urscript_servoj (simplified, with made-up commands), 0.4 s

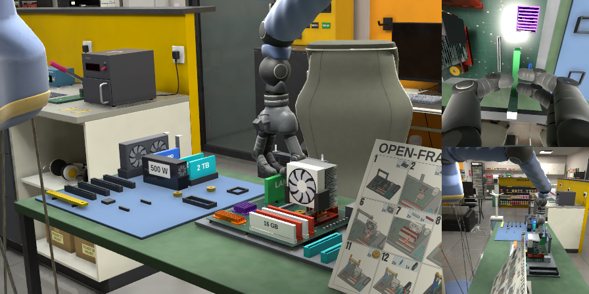R joints 87 64 -114 104 -66 -9 66, 642 -508 98, -2 -4 -100, 46 89 -4, 4, tips 0 -14 160, 15 13 160, -15 13 161. Torso joints 919. Base. Camera -961 -948 577, 91 34 -24, 34 -94 -4
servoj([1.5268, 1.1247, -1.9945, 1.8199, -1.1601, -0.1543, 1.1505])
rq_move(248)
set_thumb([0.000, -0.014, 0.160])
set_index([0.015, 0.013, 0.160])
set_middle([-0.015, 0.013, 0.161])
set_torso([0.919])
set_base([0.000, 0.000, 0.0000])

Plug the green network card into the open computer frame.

servoj([1.5285, 1.1250, -1.9937, 1.8199, -1.1626, -0.1514, 1.1510])
rq_move(233)
set_thumb([0.000, -0.020, 0.159])
set_index([0.015, 0.018, 0.160])
set_middle([-0.015, 0.018, 0.161])
set_base([0.000, 0.000, -0.0004])
